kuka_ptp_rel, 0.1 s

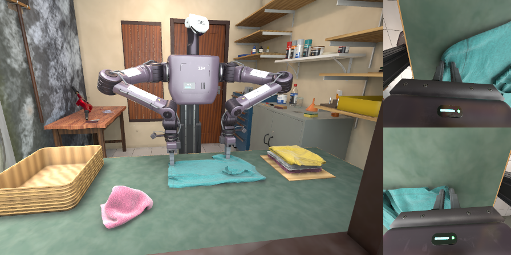R joints 81 42 -117 122 -64 -23 77, 309 -149 15, 0 1 -100, -100 2 0, 13. L joints 80 45 -119 127 -64 -27 76, 279 157 16, 0 0 -100, 100 -2 0, 16. Torso joints 761. Base. Camera 1231 -195 453, -95 15 -27, 16 99 0

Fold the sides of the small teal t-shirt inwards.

R: PTP_REL {A1 -0.03, A2 -0.04, A3 0.01, A4 -0.20, A5 0.08, A6 -0.01, A7 -0.17}
R: GRIP(10.1)
L: PTP_REL {A1 0.03, A2 0.11, A3 0.07, A4 -0.16, A5 0.17, A6 0.06, A7 -0.33}
L: GRIP(13.2)
